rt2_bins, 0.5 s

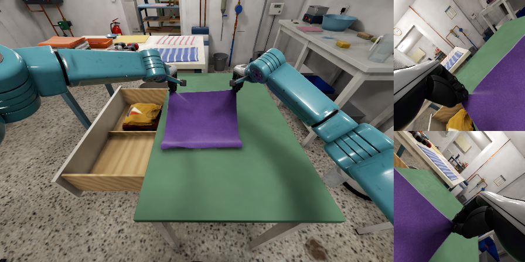R 740 -161 971, 30 0 -95, 95 11 30, 0, tips 14 40 124, 21 51 126, 5 51 125. L 740 99 970, 30 0 -95, -95 10 -30, 0, tips 15 -40 124, 21 -46 124, 6 -50 125. Base. Head 0 46. Camera 176 0 1296, 70 0 -72, 0 -100 0

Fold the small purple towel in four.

0 155 127 125 128 121 127 255 128 128 128 128 128 128 128 128 128 155 129 124 128 120 128 255 128 128 128 128 128 128 128 128 128 128 128 128 128 128
